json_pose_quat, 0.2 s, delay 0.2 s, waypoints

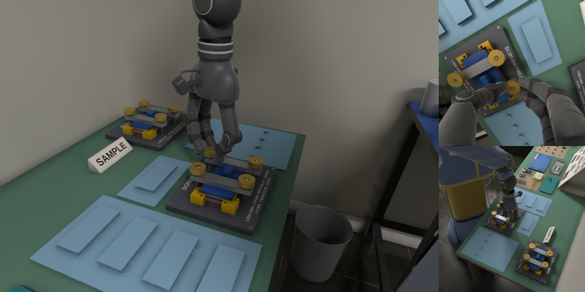R 548 102 870, 0 0 -100, 99 16 0, 21, tips 0 -23 177, 15 21 178, -15 20 178. Camera 114 341 1157, 75 -44 -50, -49 -87 4
{"arm": {"position": [0.548, 0.102, 0.870], "rotation": [0.001, -0.647, -0.763, 0.000], "gripper": 0.021, "thumb": [0.000, -0.023, 0.177], "index": [0.015, 0.021, 0.178], "middle": [-0.015, 0.020, 0.178]}}

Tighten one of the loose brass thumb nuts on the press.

{"arm": {"rotation": [0.003, -0.803, -0.595, 0.000], "gripper": 0.001, "thumb": [0.000, 0.009, 0.162], "index": [0.015, 0.000, 0.169], "middle": [-0.015, -0.003, 0.168]}}
